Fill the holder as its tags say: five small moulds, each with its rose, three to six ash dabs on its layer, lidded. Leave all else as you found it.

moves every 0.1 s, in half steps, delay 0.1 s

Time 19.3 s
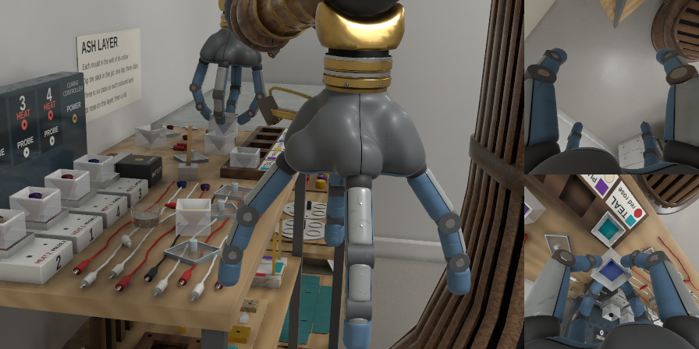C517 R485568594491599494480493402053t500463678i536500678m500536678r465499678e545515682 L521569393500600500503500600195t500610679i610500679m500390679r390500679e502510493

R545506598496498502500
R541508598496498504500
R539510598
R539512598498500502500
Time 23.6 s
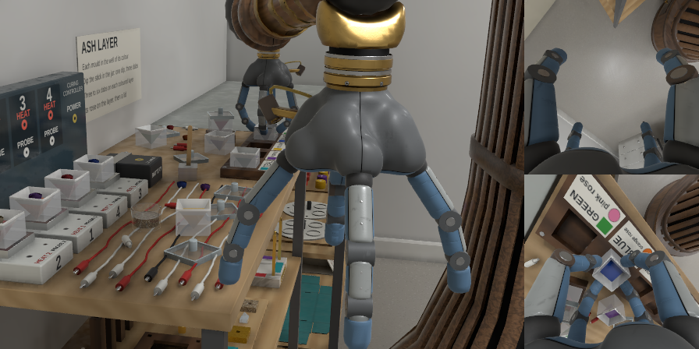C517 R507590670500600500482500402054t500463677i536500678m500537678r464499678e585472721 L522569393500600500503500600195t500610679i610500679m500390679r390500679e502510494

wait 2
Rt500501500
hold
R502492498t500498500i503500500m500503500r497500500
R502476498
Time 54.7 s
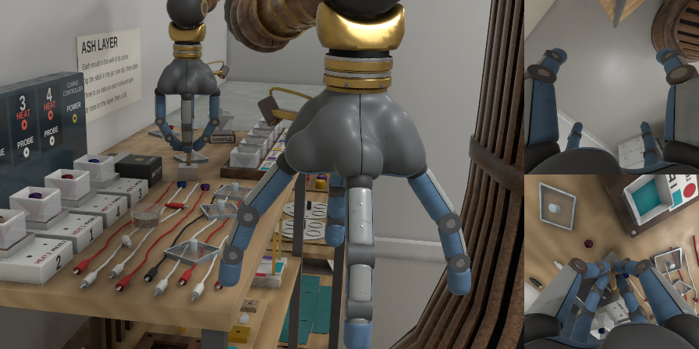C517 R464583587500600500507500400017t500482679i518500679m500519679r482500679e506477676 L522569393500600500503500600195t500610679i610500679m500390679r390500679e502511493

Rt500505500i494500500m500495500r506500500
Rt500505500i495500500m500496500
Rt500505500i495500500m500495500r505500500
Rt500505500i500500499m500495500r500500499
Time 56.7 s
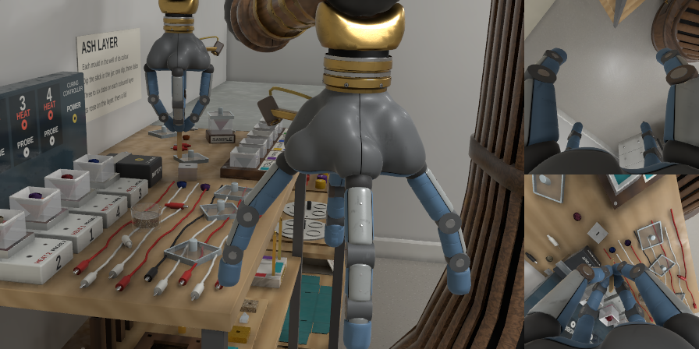C517 R461569568500600500507500400000t500492678i512500679m500509678r488500679e497471665 L521569392500600500503500600195t500610679i610500679m500390679r390500679e502510494

R492494402e466508409
R490498405e472510408
R490500405i485500491r515500491e476508408
R492502404e482510407
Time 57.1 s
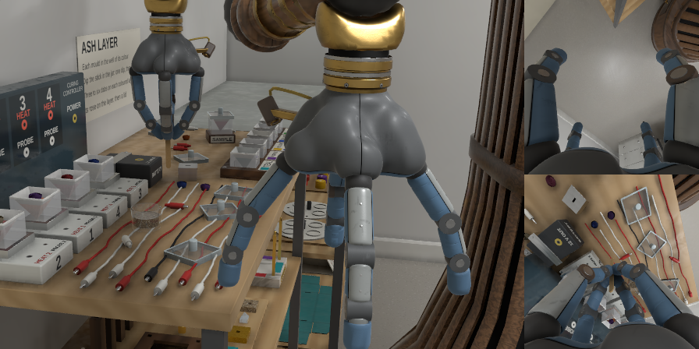C517 R458568546500600500507500400000t500492679i512500679m500509678r488500679e490472645 L521569392500600500503500600195t500610679i610500679m500390679r390500679e502510494

R490504405e486510405
R490506407e490508405
R491508412e496510410
R492508424e502510419
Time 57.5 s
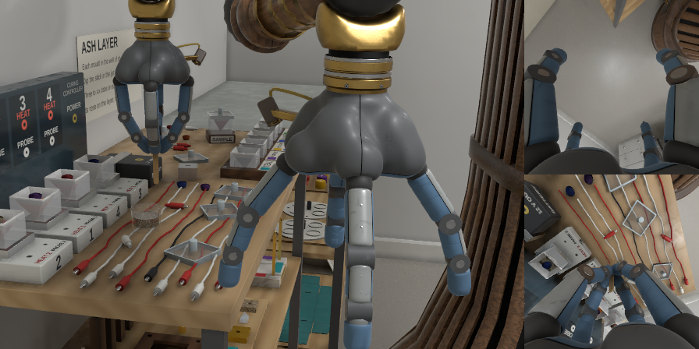C517 R456570524501600500507500400000t500492679i512500679m500509678r488500679e486474623 L522569392500600500503500600195t500610679i610500679m500390679r390500679e502511494

R494510442e503506435
R498510462
R500508480t500505497i484500491m500492496
hold
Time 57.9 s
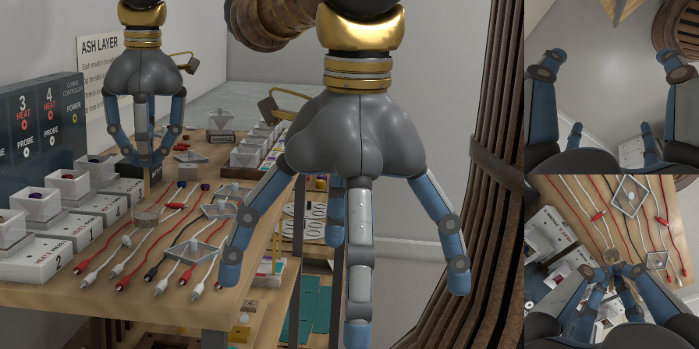C517 R454572512500600500507500400000t500492679i512500679m500509678r488500679e486475609 L521569392500600500503500600195t500610679i610500679m500390679r390500679e502510494

hold
hold
hold
R502510502
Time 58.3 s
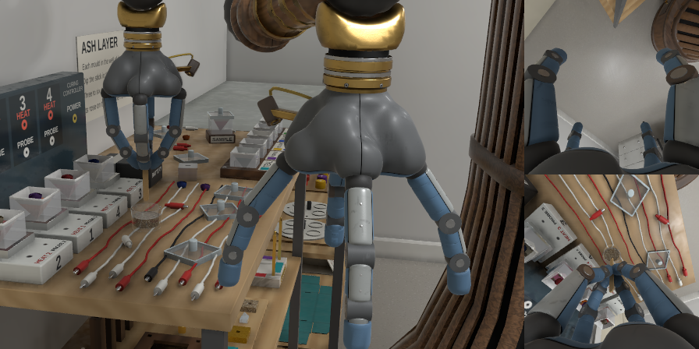C517 R454573512500600500507500400000t500492679i512500679m500509679r488500679e486476608 L522569392500600500503500600195t500610679i610500679m500390679r390500679e502510494

R502522502r516500491
R502530502
R500534502
R500530502
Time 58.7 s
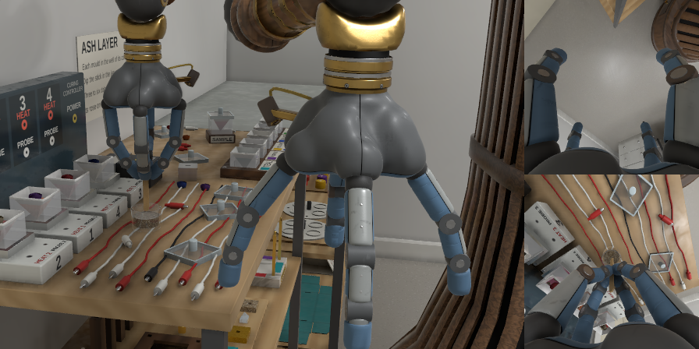C517 R454578512500600500507500400000t500492679i512500679m500509679r488500679e487478607 L522569392500600500503500600195t500610679i610500679m500390679r390500679e502510494

R502520502
R502508502
R502498502
R502478502i483500490m500493496r517499490e494484499
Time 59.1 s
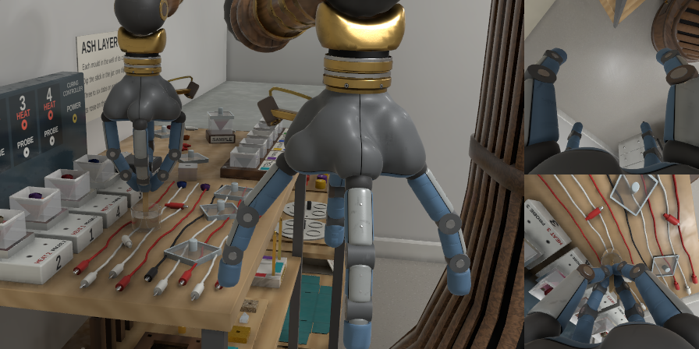C517 R454582511500600500507500400000t500492679i512500679m500509679r488500679e489481605 L521569392500600500503500600195t500610679i610500679m500390679r390500679e502510494

R503460506
R506448517
R514446535
R521452564e491478567
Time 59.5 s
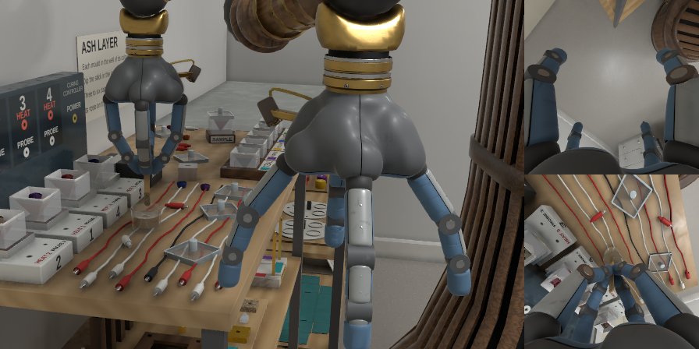C517 R455572515499600500507500400000t500492679i512500679m500509679r488500679e486476612 L521569392500600500503500600195t500610679i610500679m500390679r390500679e502510494

R528464590e498482593
R531472601e505490602
R531480605e511490601
R533486605
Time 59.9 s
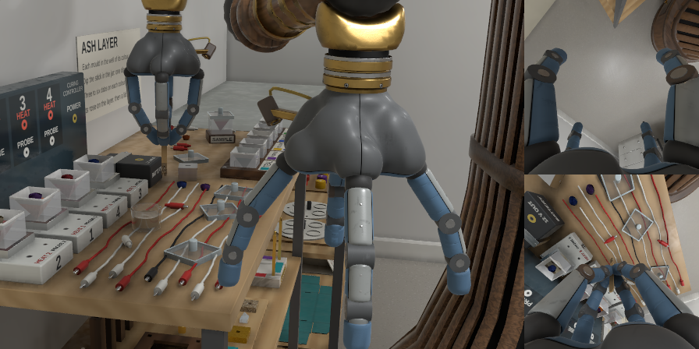C517 R460566533499600499507499400000t500492679i512500679m500509679r488500679e486473629 L522569393500600500503500600195t500610679i610500679m500390679r390500679e502510494

R533488605
R533490607e528492598
R531490607e532486597
R531492607e538488595
